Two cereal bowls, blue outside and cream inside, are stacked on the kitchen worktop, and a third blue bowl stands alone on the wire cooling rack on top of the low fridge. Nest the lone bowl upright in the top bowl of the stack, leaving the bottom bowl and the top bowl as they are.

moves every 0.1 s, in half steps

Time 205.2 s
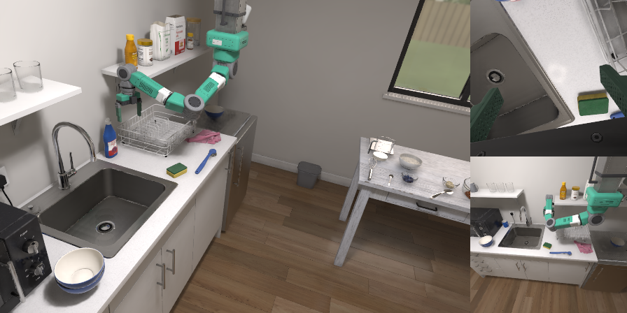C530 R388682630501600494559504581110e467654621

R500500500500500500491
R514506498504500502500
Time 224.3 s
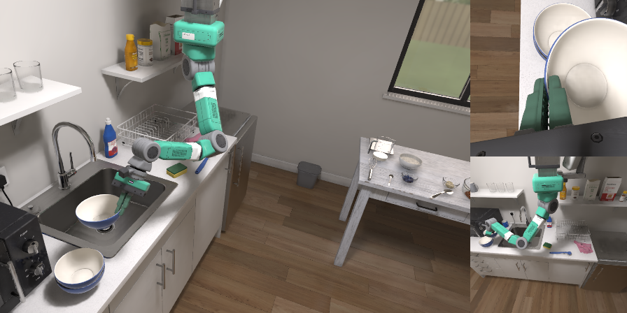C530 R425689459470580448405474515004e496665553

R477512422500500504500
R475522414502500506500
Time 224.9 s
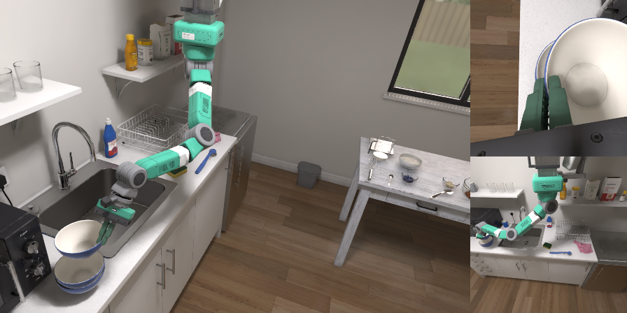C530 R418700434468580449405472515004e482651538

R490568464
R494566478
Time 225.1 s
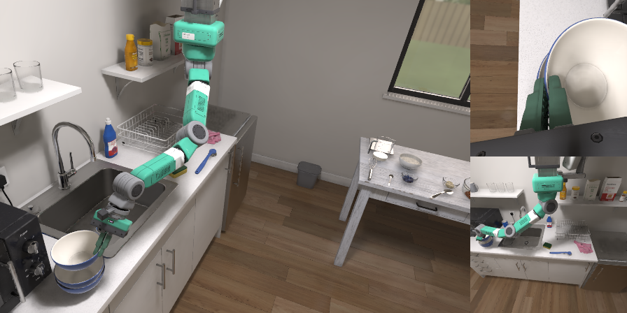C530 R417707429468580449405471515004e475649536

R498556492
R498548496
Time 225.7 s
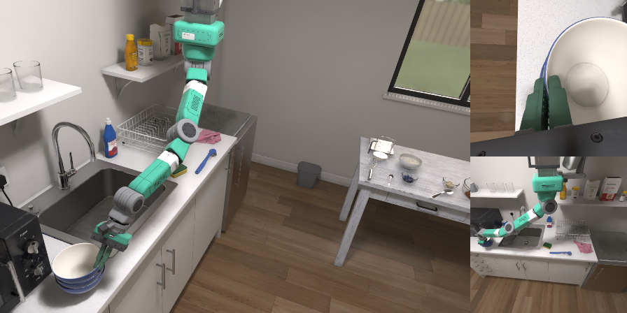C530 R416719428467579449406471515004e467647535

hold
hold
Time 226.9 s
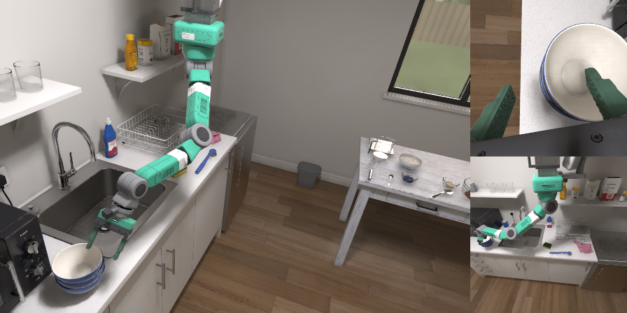C530 R420704434468580449405471515090e482653539

R518412528502500500520e546502509
R512426524
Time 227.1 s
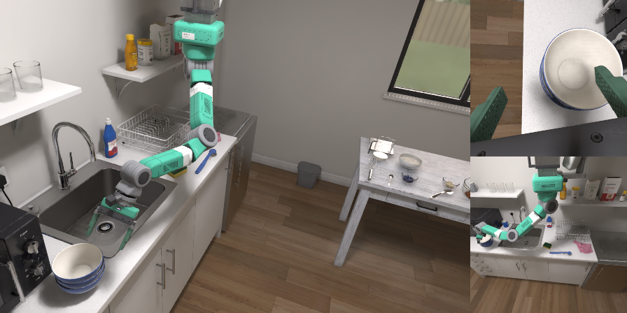C530 R422695437468580449405471515110e487653540

R510440518
R506464510
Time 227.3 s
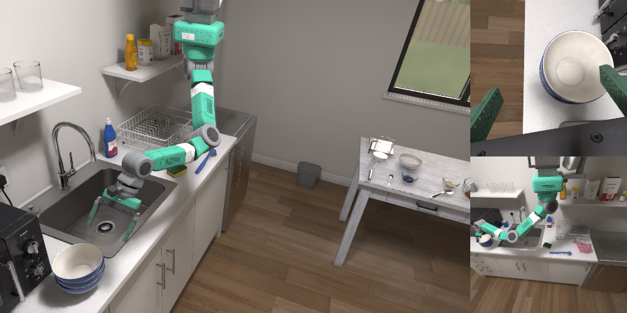C530 R423689439468580449405471515110e489653540

hold
hold
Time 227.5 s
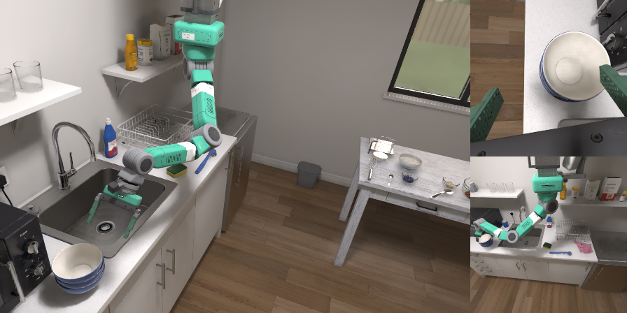C530 R423687439468580449405471515110e490652540

hold
hold
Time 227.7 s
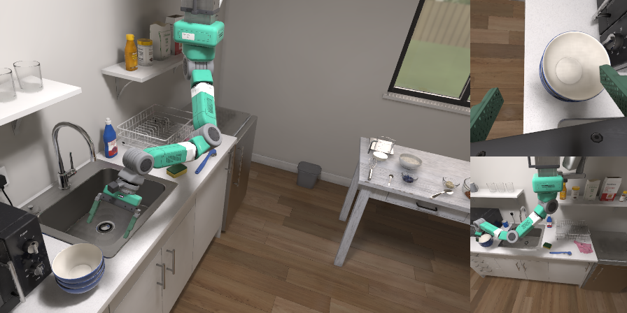C530 R423687439468580449405471515110e490652540

hold
hold
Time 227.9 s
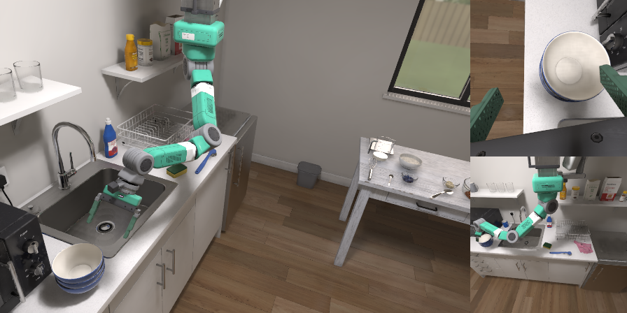C530 R423687439468580449405471515110e490652540

hold
hold
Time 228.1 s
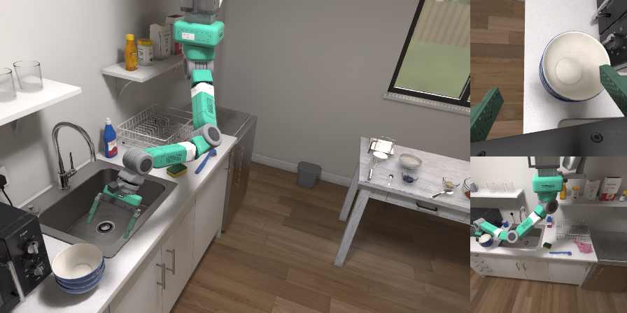C530 R423687439468580449405471515110e490652540

hold
hold
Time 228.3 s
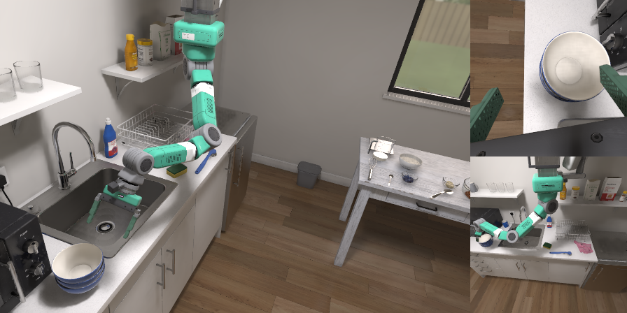C530 R423687439468580449405471515110e490652540

done
